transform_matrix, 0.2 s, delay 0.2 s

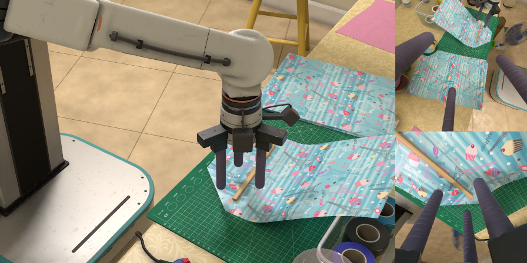R 638 -124 43, 7 1 -100, 100 4 7, 62. L 652 307 271, 24 -78 -57, -86 -44 24, 116. Camera 955 -825 771, -39 67 -64, 85 53 4
right matrix: -0.038 0.997 0.066 0.638 0.999 0.037 0.013 -0.124 0.011 0.066 -0.998 0.043; gripper: 0.062
left matrix: 0.444 -0.863 0.240 0.652 -0.435 -0.442 -0.784 0.307 0.783 0.244 -0.572 0.271; gripper: 0.116

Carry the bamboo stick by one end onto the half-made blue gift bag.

right matrix: -0.045 0.952 0.302 0.612 0.998 0.027 0.064 -0.129 0.052 0.304 -0.951 0.110; gripper: 0.116
left matrix: 0.443 -0.863 0.241 0.651 -0.436 -0.443 -0.783 0.306 0.783 0.242 -0.573 0.271
